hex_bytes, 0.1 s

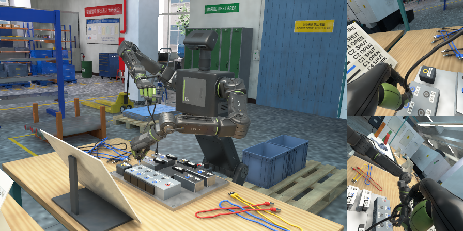R -90 285 1418, 17 91 -38, 34 -42 -84, 0, tips 18 36 106, 19 53 108, 6 45 63, -10 43 56, -22 41 51. L -131 481 1275, -7 94 33, 100 7 -1, 0, tips 17 -38 124, 16 -62 125, 6 -45 62, -10 -43 56, -22 -42 51. Base. Camera 612, 1 23 97, 100 -3 0

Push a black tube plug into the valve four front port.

800800800800800800FFF800800800800800800800800800800800800800800800809800803800800800FFF800800800800800800800800800800800800800800800800800800
